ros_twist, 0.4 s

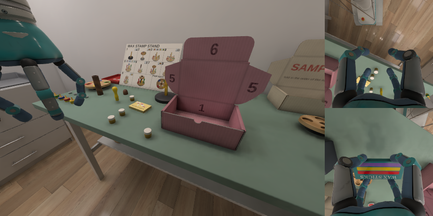R 297 -460 980, 0 1 -100, 74 68 0, 71, tips 0 -43 123, 41 0 123, 0 41 123, -40 0 123. L 353 188 1006, -5 -3 -100, -70 71 1, 60, tips 0 36 123, 36 0 123, 0 -37 123, -37 0 123. Base. Head -3 30. Camera 167 -5 1105, 86 -5 -50, -5 -100 0

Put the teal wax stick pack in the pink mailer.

right_twist: {linear: {x: 0.117, y: 0.188, z: 0.001}, angular: {x: 0.00, y: 0.00, z: -0.24}}
right_gripper: {position: 0.056}
right_thumb: {thumb_x: 0.000, thumb_y: 0.000, thumb_z: 0.000}
right_index: {index_x: 0.000, index_y: 0.000, index_z: 0.000}
right_middle: {middle_x: 0.000, middle_y: 0.000, middle_z: 0.000}
right_ring: {ring_x: 0.000, ring_y: 0.000, ring_z: 0.000}
left_twist: {linear: {x: 0.001, y: 0.000, z: 0.000}, angular: {x: 0.00, y: 0.00, z: 0.00}}
left_gripper: {position: 0.059}
left_thumb: {thumb_x: 0.000, thumb_y: 0.000, thumb_z: 0.000}
left_index: {index_x: 0.000, index_y: 0.000, index_z: 0.000}
left_middle: {middle_x: 0.000, middle_y: 0.000, middle_z: 0.000}
left_ring: {ring_x: 0.000, ring_y: 0.000, ring_z: 0.000}
cmd_vel: {linear: {x: 0.000, y: 0.000}, angular: {z: 0.000}}
head: {pan: 0.00, tilt: 0.00}
